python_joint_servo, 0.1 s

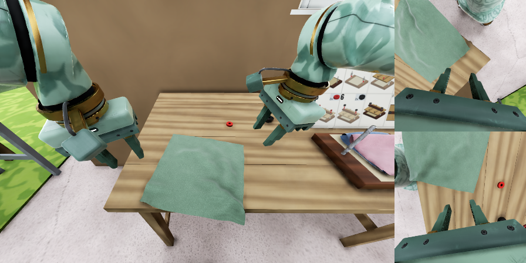R joints 133 51 -90 121 140 -110 7, 490 -187 132, 17 9 -98, 97 16 18, 44. L joints 120 42 -70 128 151 -125 -27, 429 138 133, 12 -8 -99, -33 94 -12, 45. Torso joints 141. Base. Head -3 41. Camera 248 -4 357, 75 -4 -66, -5 -100 0
right.servo_j([2.327, 0.888, -1.571, 2.106, 2.452, -1.913, 0.117])
right.gripper.move(0.044)
left.servo_j([2.094, 0.732, -1.230, 2.241, 2.629, -2.190, -0.465])
left.gripper.move(0.045)
torso.move(0.141)
base.move(0.000, 0.000, 0.000)
head.move(-0.050, 0.721)

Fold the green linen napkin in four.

right.servo_j([2.266, 0.899, -1.521, 2.035, 2.417, -1.930, -0.082])
left.servo_j([2.081, 0.737, -1.208, 2.241, 2.620, -2.194, -0.503])
